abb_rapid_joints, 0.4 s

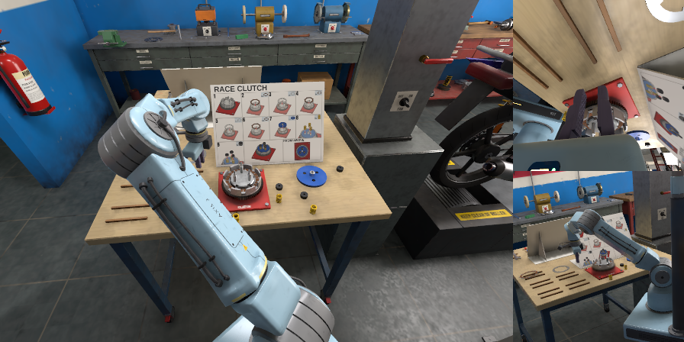R joints -18 49 -57 85 19 85 71, 606 -131 94, -3 4 -100, 63 -78 -5, 19. Torso joints 456. Head -40 42. Camera 4 131 611, 57 -48 -67, -64 -76 0
MoveAbsJ [-17.7,49.3,-56.9,85.4,18.5,85.2,70.7], vmax, fine, tool0;
g_MoveTo 18.6;
Set_torso [456.1];
Set_head [-40.1,42.0];

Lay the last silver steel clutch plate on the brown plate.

MoveAbsJ [-8.9,60.0,-53.3,58.9,16.2,95.9,75.4], vmax, fine, tool0;
Set_head [-40.0,42.0];
